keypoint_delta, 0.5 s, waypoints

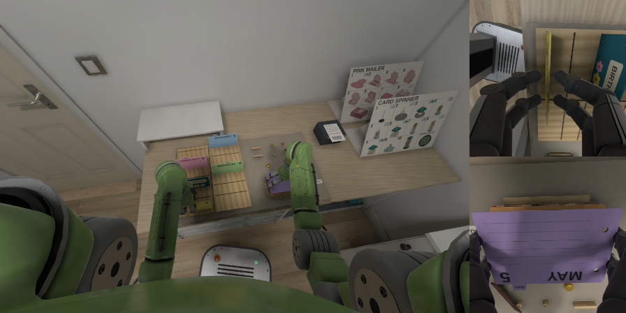R 229 802 343, 1 100 -2, -99 1 -15, 126, tips 18 -81 142, 18 81 141, -18 81 141, -18 -81 141. L -181 730 222, 0 100 0, -16 0 99, 15, tips 18 15 146, 18 -16 146, -18 -16 146, -18 16 146. Base. Camera 853, 0 86 52, 100 0 0

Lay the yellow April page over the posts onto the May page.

R500518500t500513504i500479507m500476508r500526508 L500525500502499487498499515t500493500i500507500m500507500r500493500 B501500500
